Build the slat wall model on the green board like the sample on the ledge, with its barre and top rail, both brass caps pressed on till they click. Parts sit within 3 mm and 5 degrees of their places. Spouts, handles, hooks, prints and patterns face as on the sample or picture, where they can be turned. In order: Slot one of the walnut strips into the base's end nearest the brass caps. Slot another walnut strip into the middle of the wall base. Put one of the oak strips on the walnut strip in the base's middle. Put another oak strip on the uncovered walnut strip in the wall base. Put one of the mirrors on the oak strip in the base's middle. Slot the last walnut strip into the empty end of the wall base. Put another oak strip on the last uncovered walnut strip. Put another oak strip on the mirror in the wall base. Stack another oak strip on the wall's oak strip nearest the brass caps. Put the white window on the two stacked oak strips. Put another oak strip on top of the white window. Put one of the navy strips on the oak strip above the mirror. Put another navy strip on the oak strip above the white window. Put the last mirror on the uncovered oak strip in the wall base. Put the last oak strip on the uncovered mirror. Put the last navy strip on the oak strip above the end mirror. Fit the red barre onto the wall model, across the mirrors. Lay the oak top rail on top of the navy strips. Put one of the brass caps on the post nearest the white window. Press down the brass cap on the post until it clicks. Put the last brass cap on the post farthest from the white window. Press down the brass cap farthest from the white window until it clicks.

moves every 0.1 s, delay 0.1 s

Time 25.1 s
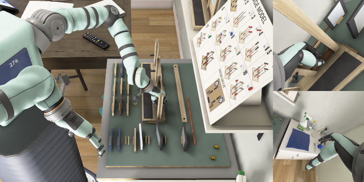C549 R465661348500600500585500447081t513490603i518589604m503590605e392607307 L524761458504600504400503509003t513470605i517453605m504454605e468679515

Lt500501500i500499500m500499500
L499498499t500502500i500498500m500498500
L499496499t500502500i500498500m500497500
L499494500t500503500i500497500m500497500
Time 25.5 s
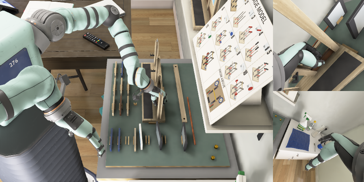C549 R465661348500600500585500447081t513490603i518589604m503590605e392607307 L524761458504600504400503509008t513472605i517451606m504452606e469679515

L499487500t500507500i500492500m500491500
L496481499499500500500t500505500
L486482497
L475488495499499501500
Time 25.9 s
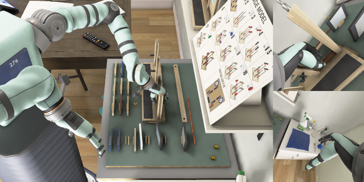C549 R465661348500600500585500447081t513490603i518589604m503590605e392607307 L522755457504600503400504509021t513477605i517444606m504444606e468675517

L464495498499497501500
L455500502499497501500
L452502505499497501500
L452504507499497501500e486501510
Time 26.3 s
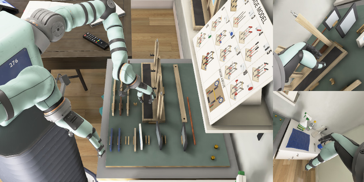C549 R465661348500600500585500447081t513490603i518589604m503590605e392607307 L504755458502600501400502504022t513478605i517444606m504443606e462675522

L452505507499497501500
L454506507500497501500
L460508506500498502500
L467509505
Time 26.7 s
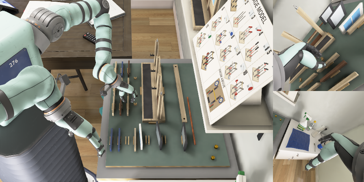C549 R465661348500600500585500447081t513490603i518589604m503590605e392607307 L484758461501600500400501500022t513478605i517444606m504443606e455677526

L479506503500499501500
L491503501500499500500
hold
hold
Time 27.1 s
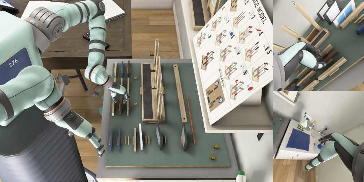C549 R465661348500600500585500447081t513490603i518589604m503590605e392607307 L479760462500600500400500499022t513478605i517444606m504443606e452680527

hold
hold
hold
Le487508503
L499499499e470519506
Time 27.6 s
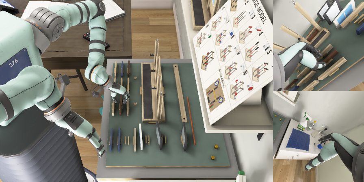C549 R465661348500600500585500447081t513490603i518589604m503590605e392607307 L479760462500600500400500499022t513478605i517444606m504443606e450681527

Le461524506
Le457526503
Le454529498
Le452530493
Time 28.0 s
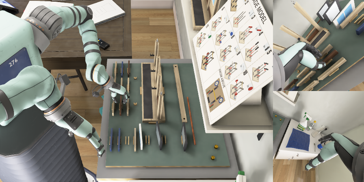C549 R465661348500600500585500447081t513490603i518589604m503590605e392607307 L479760462500600500400500499022t513478605i517444606m504443606e432692528

Le451531487
Le451530481
Le459525480
L498498500
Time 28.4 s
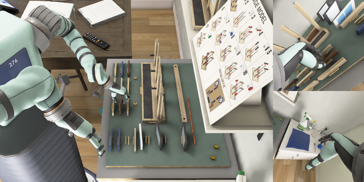C549 R465661348500600500585500447081t513490603i518589604m503590605e392607307 L479760462500600500400500499022t513478605i517444606m504443606e412704521

hold
hold
L500501499t500499500i500501500m499501500
L501503499500501500500
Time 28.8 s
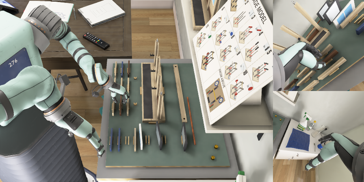C549 R465661348500600500585500447081t513490603i518589604m503590605e392607307 L479761462500600500400500499022t513478605i517444606m504443606e411705521

L500504499
L499504499
L499506499
L499507500
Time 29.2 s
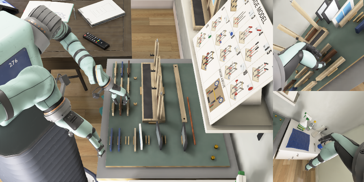C549 R465661348500600500585500447081t513490603i518589604m503590605e392607307 L479764461500600500400500500020t513477605i517444606m503444606e411706520

L499506500
L499504500
L499502500
hold
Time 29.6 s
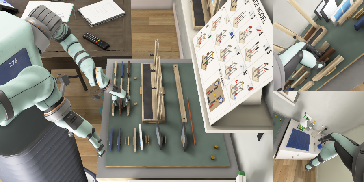C549 R465661348500600500585500447081t513490603i518589604m503590605e392607307 L479766462500600500400500500020t513477605i517444606m503444606e411706520

hold
Lt500496500i500504500m500504500
L499499500t500494500i500506500m500506500
Li500506500m500506500
L499498500t499494500i500506500m500506500
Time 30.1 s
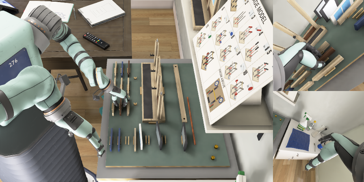C549 R465661348500600500585500447081t513490603i518589604m503590605e392607307 L479766462500600500400500500012t513473605i517448606m503449606e411706519

Lt499494500i500506500m500506500
L499496500t500494500i500506500m500507500
L499490500t500497499i500503499m500502499
L500483500t501491496i500506497m501503497
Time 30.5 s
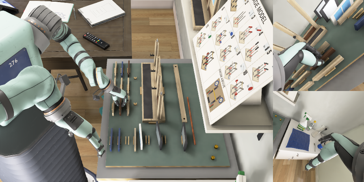C549 R465661348500600500585500447081t513490603i518589604m503590605e392607307 L479766462500600500400500500005t513470606i518453606m503453607e411706520

L507476503t502485494i500508496m501504496
L516470507t502484494i499509496m501505497
L523466511501500500500
L527465515502500500500t501486495
